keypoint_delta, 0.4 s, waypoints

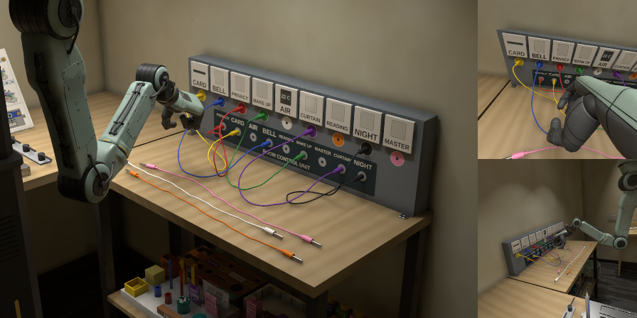R -176 671 1810, -22 89 39, 88 0 47, 11, tips 23 35 129, 23 78 131, 8 52 89, -13 48 80. Camera 1620, 0 39 92, 100 0 0

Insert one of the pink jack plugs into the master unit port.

R461588531476503446460503476t500500500i500500500m500500500r500500500
